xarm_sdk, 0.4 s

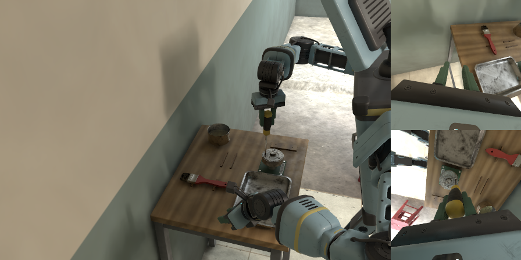R 405 -75 226, 1 0 -100, 88 48 1, 29. L 438 367 179, 64 -30 -71, -42 -91 1, 31. Base. Camera 209 1133 1053, 30 -76 -57, -94 -33 -7
right.set_servo_cartesian([404.9, -74.9, 226.5, 179.6, 0.1, 118.6])
right.set_gripper_position(224)
left.set_servo_cartesian([437.6, 367.4, 179.0, 179.3, -45.0, -24.2])
left.set_gripper_position(241)
base.move(0.0, 0.0, 0.0)

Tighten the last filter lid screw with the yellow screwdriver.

right.set_servo_cartesian([400.7, -74.4, 225.4, 179.7, -0.2, 69.2])
right.set_gripper_position(6)
left.set_servo_cartesian([437.5, 367.3, 179.0, 179.4, -45.0, -24.2])
base.move(0.1, -0.1, 0.0)
